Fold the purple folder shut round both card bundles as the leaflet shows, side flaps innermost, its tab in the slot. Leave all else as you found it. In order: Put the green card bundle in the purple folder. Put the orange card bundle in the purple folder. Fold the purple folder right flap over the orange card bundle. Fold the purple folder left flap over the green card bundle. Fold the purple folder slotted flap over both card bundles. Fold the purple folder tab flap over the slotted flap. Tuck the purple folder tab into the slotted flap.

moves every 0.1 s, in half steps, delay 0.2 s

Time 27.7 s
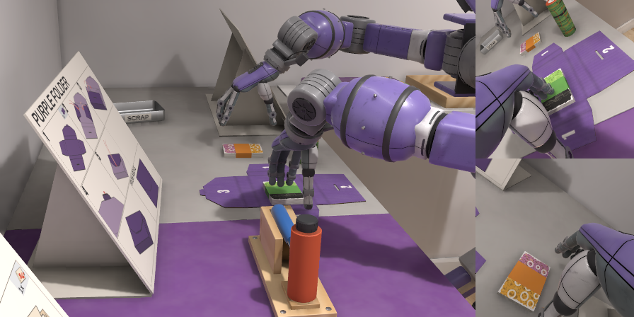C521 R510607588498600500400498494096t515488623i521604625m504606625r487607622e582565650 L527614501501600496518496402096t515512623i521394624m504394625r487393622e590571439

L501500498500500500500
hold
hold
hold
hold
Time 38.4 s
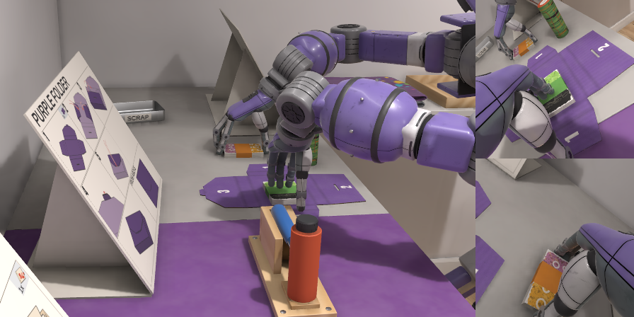C521 R507622580498600500400498495089t515494624i521600626m504596625r488596622e576571644 L527615502501600495512495401096t515512623i521394624m504394625r487393622e587572441

R498492499t500518501m500495500
R499454496m500494500r500497500
R506418483
R520426450499498502500
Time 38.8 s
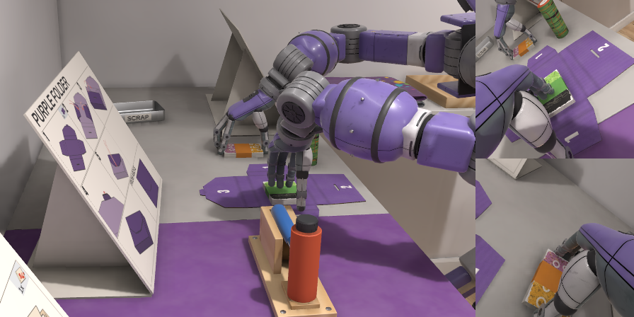C521 R507621580498600500400498495085t516498624i521598626m504597625r487597622e576570644 L527615502501600495512495401096t515512623i521394624m504394625r487393622e588572441

R532458416500496500500r500496501e465478460 L500500500
R539486397502494501500e456486444
R539500395502494501500e454492437
R543508392t499516501r501497500e453500428
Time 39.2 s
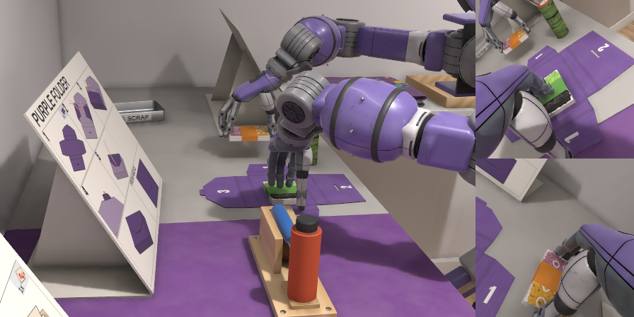C521 R511608571498600499400498493085t516497624i521598626m504597625r487597621e572566640 L527615502501600495512495401096t515512623i521394624m504394625r487393622e587572442

R538512399501496498500e458504428
R533532414498496499500e468514436
R526548433498496499500
R515534465
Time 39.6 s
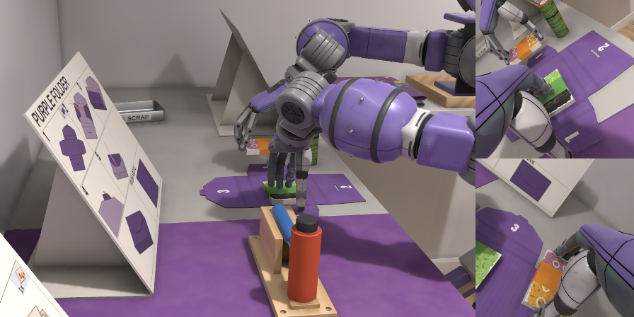C521 R519609549497600500401497490085t516497624i521598626m504597625r488597622e563565626 L526615502501600495512495401096t515512623i521394624m504394625r487393622e587572442

R504512489
hold
R500500500
hold
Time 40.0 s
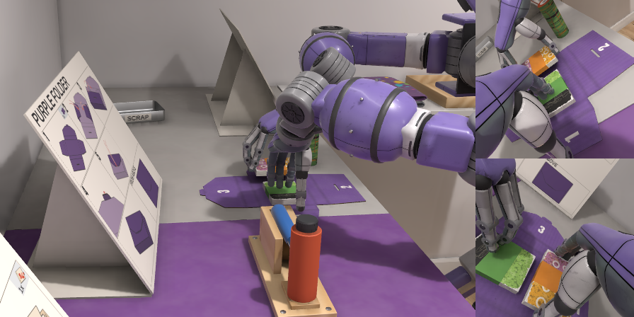C521 R522616540498600499401498489085t516497624i521598626m504597625r488597622e560568619 L526615502501600495512495401096t515512623i521394624m504394625r487393622e587572442

Li499500500m500509500r500502500
Li497500500m500530494r500525500
Li495500500m501552474r501555484
Lm502549454r502558459
Li497500500m502528459r502536447
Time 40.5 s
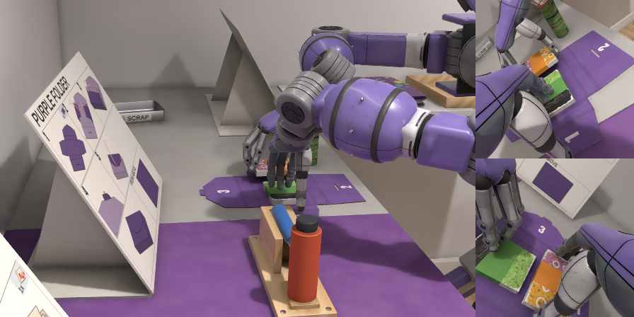C521 R522616540498600499401498488085t516497624i521598626m504597625r488597622e560569619 L526615502501600495512495401096t515512623i520394624m504407624r487402622e587572442

Lm501508477r501510466
Lr501501486
Lm500500498r501500496
R500502500 Lt500497501i500507502
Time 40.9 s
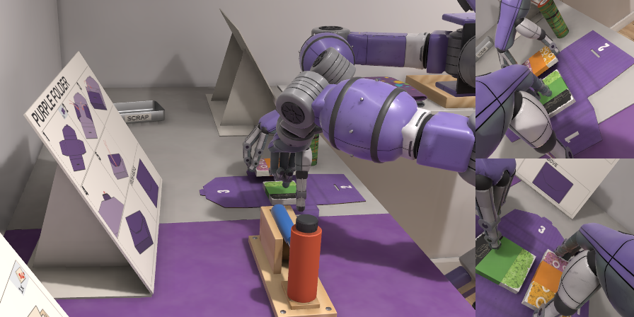C521 R522616540498600499401498488085t516497624i521598626m504597625r488597622e560569619 L526615502501600495512495401071t515512623i515395624m506456577r490460571e587572442

R501510498 Lt500491501i500513501
R503520499502500501500 Lt500489501i500515498
R503524499t498516501m501495500 L501504498t500489500i500511494
R503524499 L503506497498500499500t500491497i500510487
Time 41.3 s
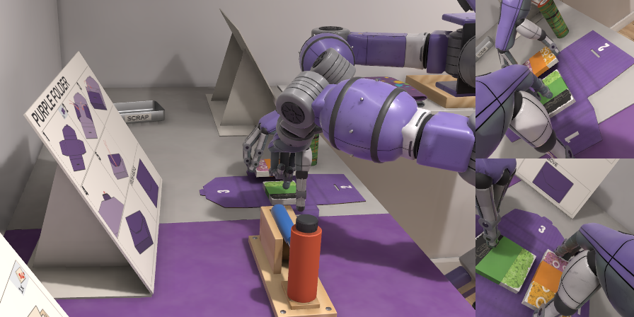C521 R522616540498600499401498488085t516497624i521598626m504597625r488597622e560569619 L526615502501600495512495401064t515508624i515403626m506456575r490460567e587572442

R502514494 Lt500489491i501510485
R501504492 Lt500487483i500503492
R501502490501500498500 Lt501490489i500499500
R501502492 Lt499493501i501508497m500500498r500500498
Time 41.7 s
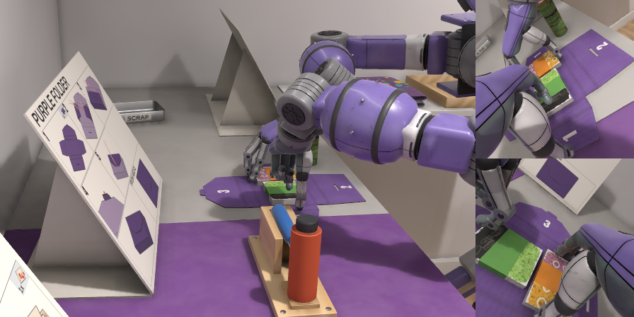C521 R523621539497600500401497488085t514497624i521598626m504597625r488597622e560571618 L527616502501600494512494401040t516493621i516420612m506456575r490460567e588572441

Lt499502501i500503497m500500499r500500499
R501502498 Lt499499498i500502500
Rt501516502r500496501 Lt501501494i500496500m500500501
Lt501500495i500498499
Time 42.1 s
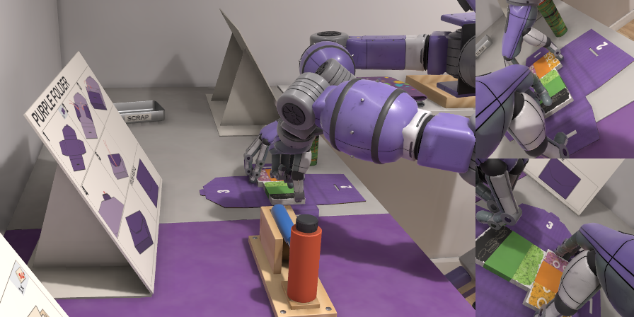C521 R523621538498600500401498488085t514497624i521598626m504597625r488597622e559572616 L527616502501600494512494401027t516483614i516426608m506456573r491460565e588572441

Rt501512501i500498500m500496500r500497500
Rt500503500i500499500m500499500r500499500
Rt500499500i500501500m500501500r500501500
Ri500502499m500502500r500502500
Rt500499500m500503500r500503500
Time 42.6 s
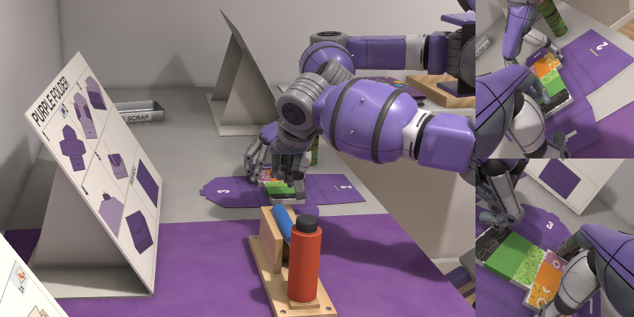C521 R523621538498600500401498488086t514496624i521598627m504597625r487597622e559572616 L527616502501600494512494401030t516484607i516422607m506456574r491460566e588572441

Rt500498500m500503500r500503500
Rt500493499i500503499m500507500r500508500
Rt501492498i500507498m500507500
Rt501493498i501509497
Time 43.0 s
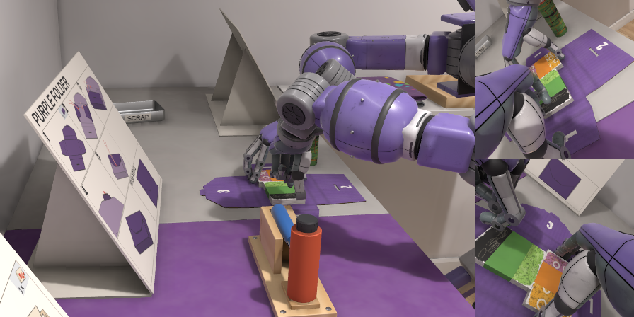C521 R523621538498600500401498488091t514493624i521598627m504600625r487601622e559572616 L527616502501600494512494401030t516484607i516422607m506456574r491460566e588572441

Rt501498500m500503500
Rt500501501i500503499
hold
hold
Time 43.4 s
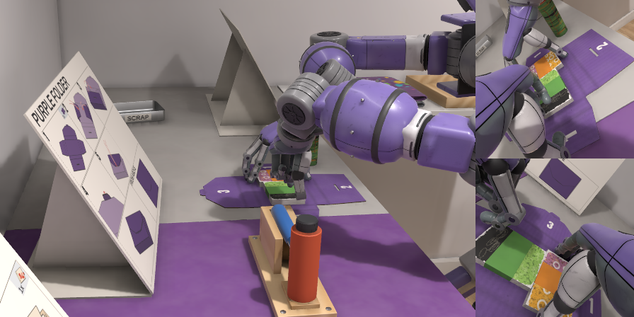C521 R523621538498600500401498488096t515485622i521603625m504606625r487607622e559572616 L527616502501600494512494401030t516484607i516422607m506456574r491460566e588572441

hold
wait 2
R499494502500502500500
R503468510500510500500m500500499
R507446517501518498500e498468499
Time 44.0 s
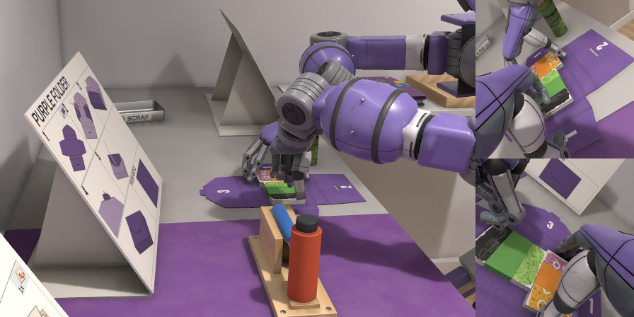C521 R523621538498600500401498488096t515487623i521605624m504607625r487607622e559572616 L527616502501600494512494401030t516484607i516422607m506456574r491460566e588572441

R510456525499526497500e499470502
R512478527499530497500m500500501
R506492519501520498500
R502496507
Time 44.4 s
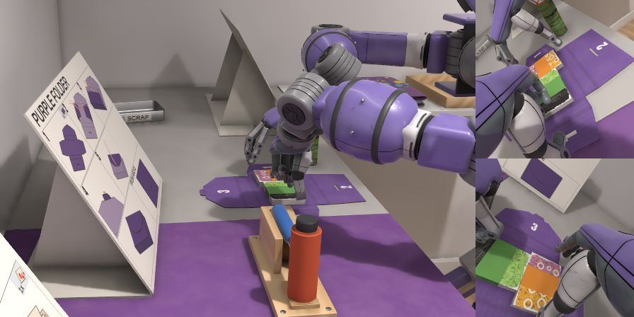C521 R525613542499600500400499503096t515488623i521605624m504607625r487607622e559567617 L527616502501600494512494401030t516484607i516422607m506456574r491460566e588572441

hold
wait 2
Ri499500500m500492500r500498500
Ri497500499m500464493r500475500
Ri495500499m501444471r501445483
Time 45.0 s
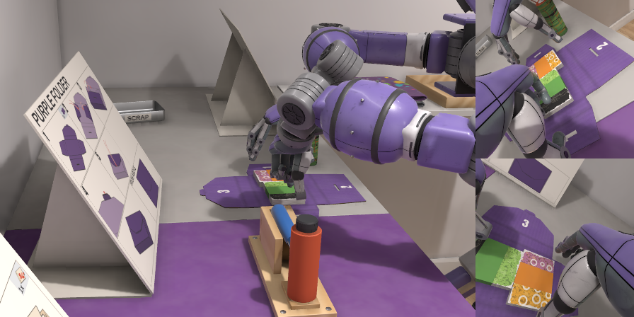C521 R525612544500600500400500509096t515488623i521605624m504606626r487607622e559566617 L527616502501600494512494401030t516484607i516422607m506456574r491460566e588572441

Rm502452455r502442458
Rm502476463r503464451
Rm501494482r502489467
Rm500498493
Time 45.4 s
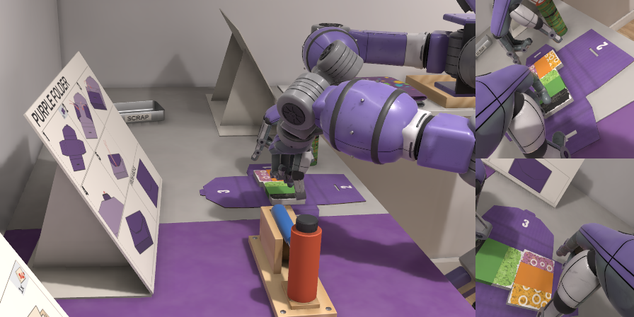C521 R525612543500600501400500509071t515488623i516601625m505546588r489544591e559566617 L527616502501600494512494401030t516484607i516422607m506456574r491460566e588572441

Rm500500495r500500494
Rr500501496
hold
Rr500500499
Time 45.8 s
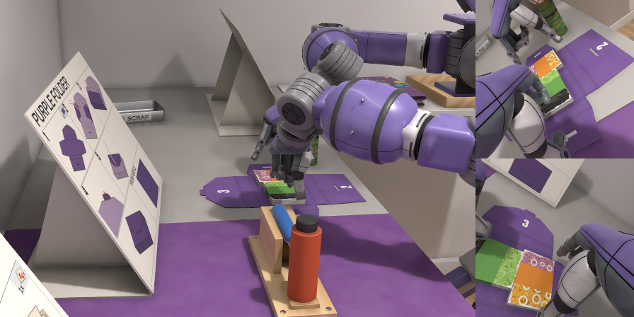C521 R525612543500600501400500509070t515488623i516601625m506544576r490540568e559566617 L527616502501600494512494401030t516484607i516422607m506456574r491460566e588572441

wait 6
R518502498499504502500t500509501i499498500 L495500515502500501500
R536502494501506504500t500514501i499492500 L492502529
R546502491501506504500t500515500i499491500 L492502535502500501500
R546502491501506504500t500512493i500493498 L492502535504500501500
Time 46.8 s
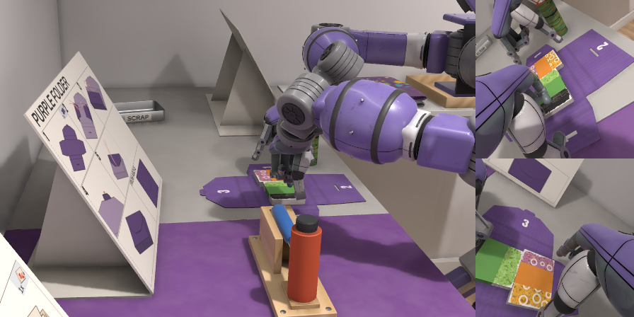C521 R526612543499600500400499510067t515490623i515600626m506544575r490540566e559567617 L526616503501600495512495401030t516484607i516422607m506456574r491460566e587572442

R543504492501506504500t500513486i500492490 L492502533e488498515
R543504492502504505500t501511485i501489483e494486481 L492502535504500501500
R545502493502506505500t500505491i501491484e493472478 L492502535
R546502491501506504500t500502496i500497493e493466472 L494504536504500499500
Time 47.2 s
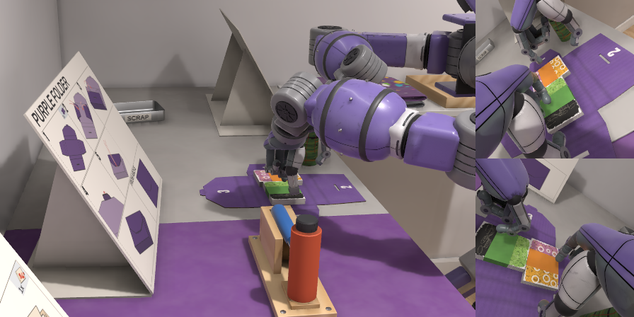C521 R536613542495600501401495514040t515510617i515587623m506544575r490540566e558568613 L525616510500600497512497401030t516484607i516422607m506456574r491460566e584573446

R546504491501506503500t498501498i500499498e492468468 L492502535
R545504493501506503500t500501499e494468468 L492502535504500501500
R545504493501506503500e496466464 L493504531
R543506492501504504500e497468461 L494508530502500501500
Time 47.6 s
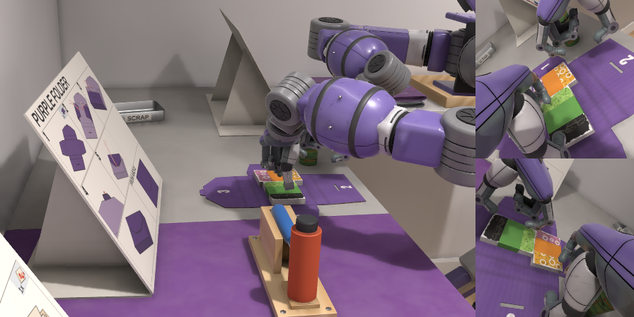C521 R545613540492600502402491518030t515516607i516578608m506544575r490540566e556562608 L523617518501600499512499401030t516484607i516422607m506456574r491460566e581573450

R534520495501504503500e497480461 L494514528502500501500
R524530498e499486468 L493514525
R520536498502502501500e497488471 L494512523502500501500
R518532498e501480468 L494510523504500501500
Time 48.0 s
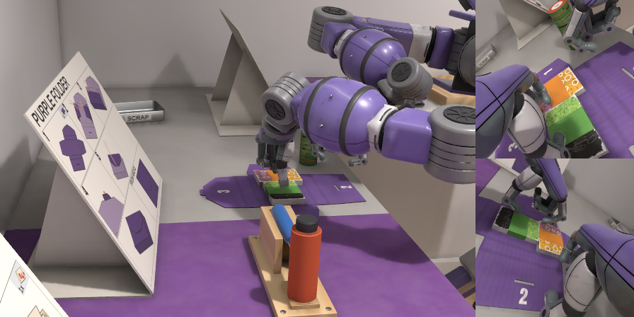C521 R553616539489599502403488522029t516516607i516578608m506544575r490540566e556556600 L522618524500600501512501401030t516484607i516422607m506456574r491460566e578575454

R511530498e500488475 L498516516
R503520499e500492487 L498512506
R500518500e501498490 L500514500
R500516500e499506496 L500512500
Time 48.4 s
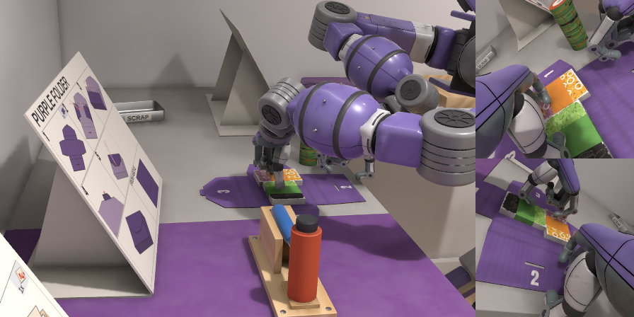C521 R557622538488599503403488522029t516516607i516578608m506544575r490540566e556553594 L521621529499600502512503401030t516484607i516422607m506456574r491460566e577576457

Re498506499 L500510500
R502508501500500500500
R499504502t501499500 Lt500501500
hold
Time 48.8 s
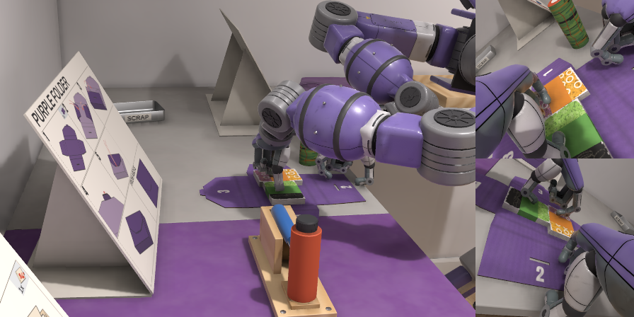C521 R557625538488599503403488522029t515517607i516578608m506544575r490540566e555553593 L521622529499600502512502401029t516484607i516422607m506456574r491460566e577577457

R497504501500500500500t501498501
R494506500499500496500
R485508501499500491500 Lt500501501
R481508500499500491500
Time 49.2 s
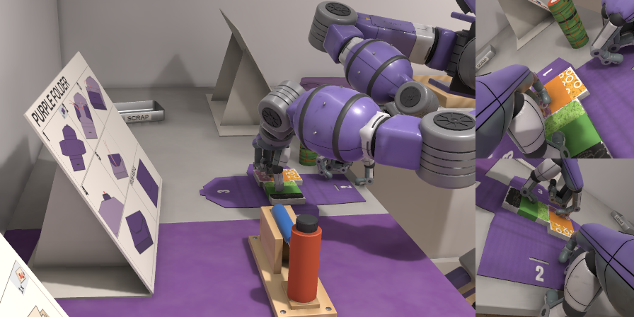C521 R557625538488599503403488523029t516517607i516578608m506544575r490540566e555553593 L521622529499600502512502401029t516483607i516422607m506456574r491460566e577577457

R481506500500500500500t501499500 Lt500502501
R489498500503500516500
R494492500506500530500
R499486497510500538500e501490437
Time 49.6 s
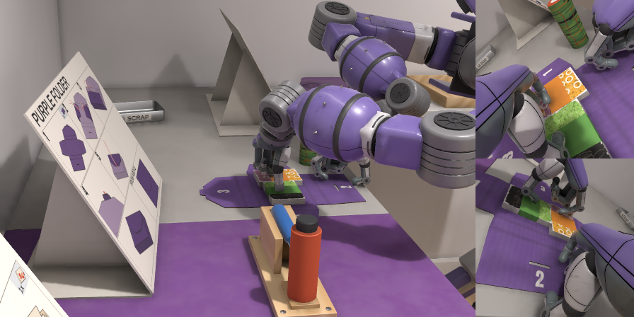C521 R555625538493600502403493522031t515515607i516578608m506544575r490540566e556553596 L521622529499600502512502401029t516484607i516422607m506456574r491460566e577577457

R501482498509502539500t502502499e504492429
R499476496506502536500e506486436
R499476497506500530500e513470439 Lt502501500
R492470497504504518500t501502499e514462460
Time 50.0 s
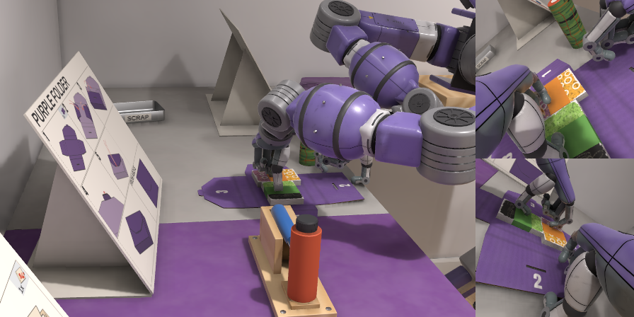C521 R554622538470595507407470521031t516514607i516578608m506544575r490540566e556552586 L520622529499600502512502401030t515484607i516422607m506456574r491460566e577576457

R489468500502510507500t502502499e512466485 Lt503501500
R485468501501514503500e506476500 Lt503501500
R481468500500514500500e506476506 Lt504501500
R475470498500516500500e508476503
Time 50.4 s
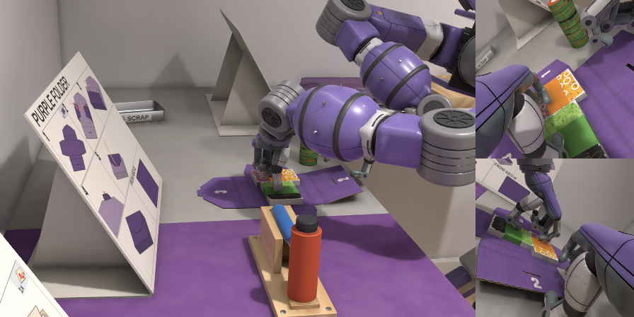C521 R553616538458590511413456522030t515516607i516578608m506544575r490540566e558546578 L520622529499600502512502401030t514484607i516422607m506456574r491460566e577577457

R473470499500516500500e506480506
R471472498499518502500e505482504 Lt504502500
R468476499499520502500e507482498
R468480499500518500500
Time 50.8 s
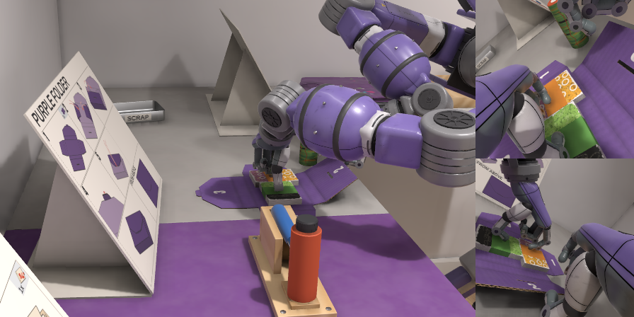C521 R550610538459590516415456531029t515517607i516578608m506544575r490540566e559541579 L520622529499600502512502401029t515484607i516422607m506456574r491460566e577577457

R475484500501516498500
R499490502498510495500t502499500e506482500
R530500504492504487500t499499500e509476503
R556518509487500476500e503488516
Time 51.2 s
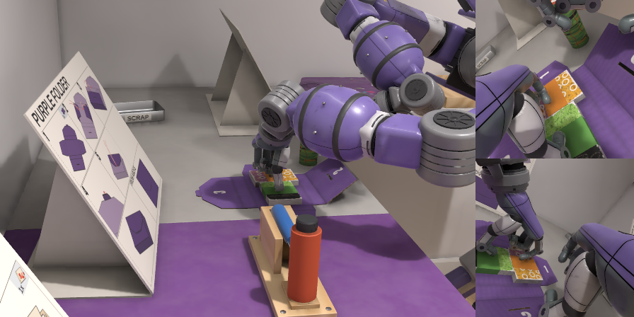C521 R544606538462590520420457541028t517517606i516578608m506544575r490540566e560538579 L520622529499600502512502401030t517484607i516422607m506456574r491460566e577577457

R562534511485500471500 Lt501502500
R540528508490500480500
R514512503
R502502501
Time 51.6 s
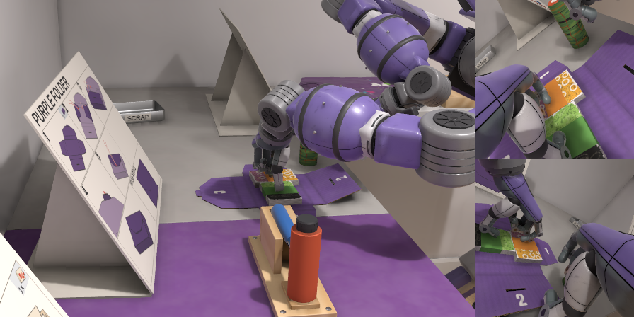C521 R554609540475596513415472545029t516517607i516578608m506544575r490540566e560537582 L520622529499600502512502401030t517484607i516422607m506456574r491460566e577577457

Lt501502501
R494498498499502497500 L503506499
R473494497493510491500 L503492499
R451490493488518481500 L502478494t501502500
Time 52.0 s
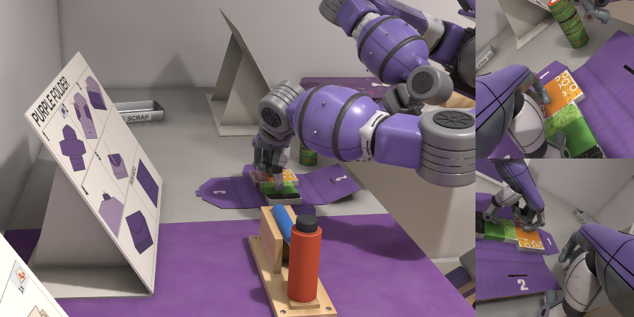C521 R556611540479597512414476545029t516517607i516578608m506544575r490540566e560538583 L520622529499600502512502401030t517484607i516422607m506456574r491460566e577577457

R441486494483522477500 L508476465t500501500
R440486496483522477500 L520486433504498499500t499499499
R442492496482522479500 L526496416
R442498501483524481500e497514527 L526498414504500499500e547500438
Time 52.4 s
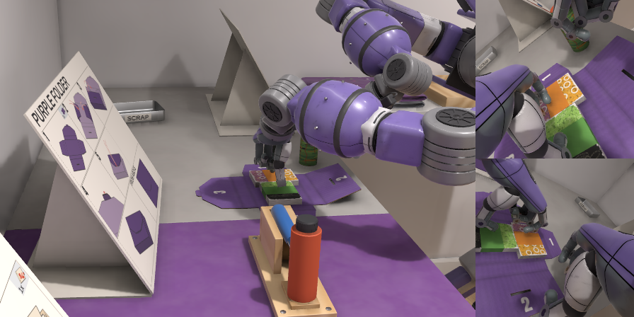C521 R549609539491599506418489556029t516517607i516578608m506544575r490540566e559539590 L521619526499600502512502401031t517486607i516422607m506456574r491460566e578575455

R445506506483528483500e496514522 L524498415504500501500e548496443
R445512510484530484500 L524500415
R449516512484530486500 L522520427503498499500
R450518516483530488500 L516538442
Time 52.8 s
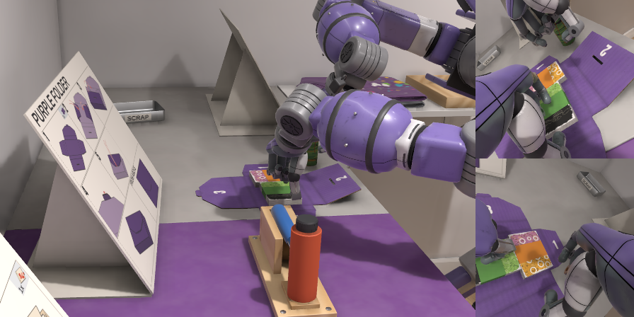C521 R537608538505600494429508570029t516517607i516578608m506544575r490540566e558542596 L526618509499600505513505401030t517484607i516422607m506456574r491460566e588576442

R457522519482532490500 L507532469
R465528521484530490500 L501512490
R475542523484528492500
R483552524486524493500 L500500500
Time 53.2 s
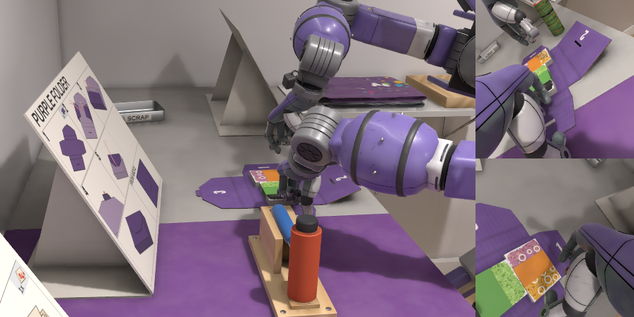C521 R527612541513597480448524582029t516517607i516578608m506544575r490540566e557548600 L530623497499600507514507401030t517484607i516422607m506456574r491460566e595579435

R492544516491516495500
R498528506
R500518500
R500516500e499498496
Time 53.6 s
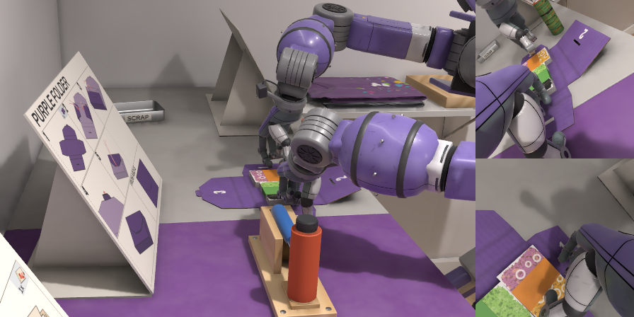C521 R523621545514594469464534587029t516517607i516578608m506544575r490540566e556555605 L530624497499600506514507401030t517484607i516422607m506456574r491460566e595579435

R500510500e500500500
Re500502500
R501508498i500502501
hold
